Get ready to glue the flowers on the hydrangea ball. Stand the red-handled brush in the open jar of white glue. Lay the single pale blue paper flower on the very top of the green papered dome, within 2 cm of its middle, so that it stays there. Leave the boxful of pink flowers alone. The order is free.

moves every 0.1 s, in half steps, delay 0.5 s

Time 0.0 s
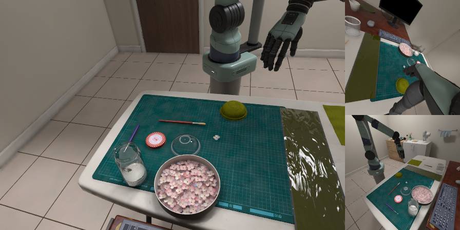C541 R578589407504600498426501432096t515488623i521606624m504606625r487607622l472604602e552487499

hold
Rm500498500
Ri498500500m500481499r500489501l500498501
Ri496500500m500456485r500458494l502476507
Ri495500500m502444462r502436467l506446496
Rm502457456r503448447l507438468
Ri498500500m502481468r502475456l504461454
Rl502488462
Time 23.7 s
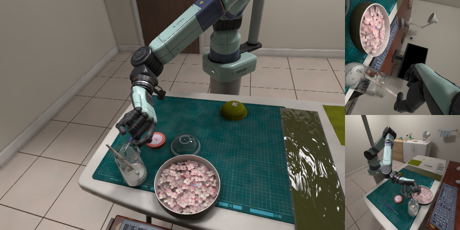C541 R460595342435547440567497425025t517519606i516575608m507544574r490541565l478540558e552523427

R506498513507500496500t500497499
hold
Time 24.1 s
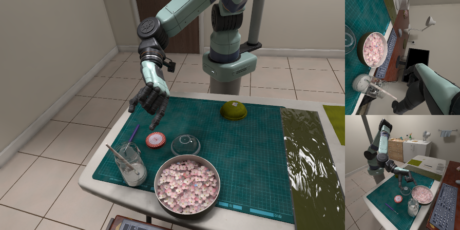C541 R469589355442563448566499425065t515494624i515602625m507544574r490540566l479539559e556512438

hold
hold
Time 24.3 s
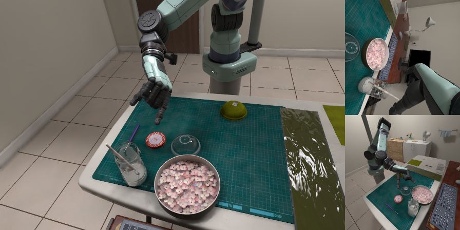C541 R470589357444566450567500425070t516489623i515603625m507544574r490540566l479539559e556511438

hold
hold
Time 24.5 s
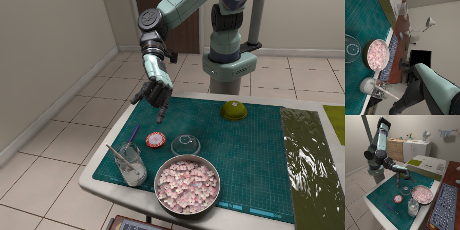C541 R471589358444567451566500425072t515488623i516605624m507544574r490540566l479539559e557511439

hold
hold
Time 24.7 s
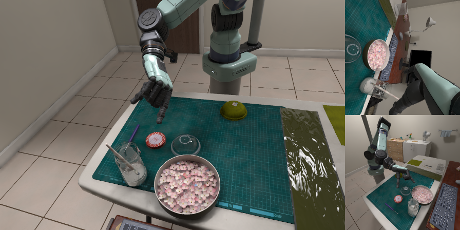C541 R471589358444567451566500425072t515488623i516605624m507544574r490540566l479539559e557511439

hold
hold
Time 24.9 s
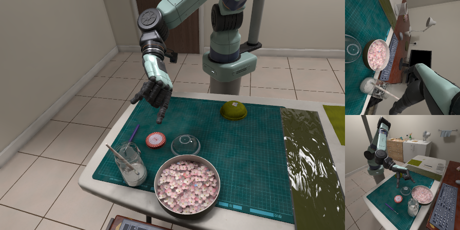C541 R471589358444567451566500425072t515487623i516605624m507544574r490540566l479539559e557511439

hold
hold
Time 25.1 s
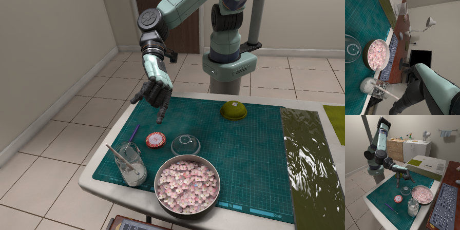C541 R471589358444567451566500425072t515487623i516605624m507544574r490540566l479539559e557511439

hold
hold
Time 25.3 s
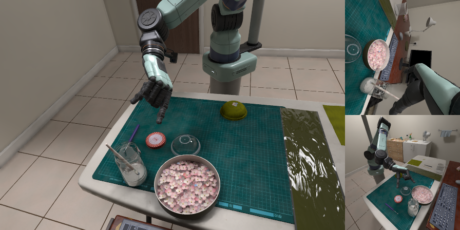C541 R471589358444567451566500425072t515487623i516605624m507544574r490540566l479539559e557511439

hold
hold
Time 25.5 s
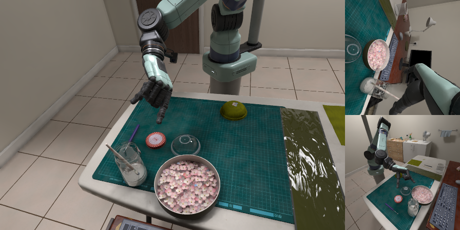C541 R471589358444567451566500425072t515487623i516605624m507544574r490540566l479539559e557511439

hold
hold
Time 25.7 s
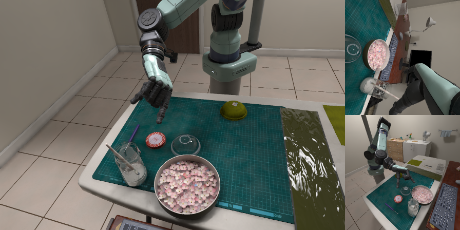C541 R471589358444567451566500425072t515487623i516605624m507544574r490540566l479539559e557511439

hold
hold
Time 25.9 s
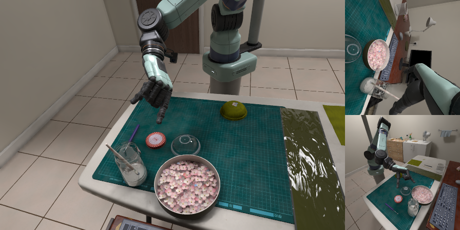C541 R471589358444567451566500425072t515487623i516605624m507544574r490540566l479539559e557511439

done
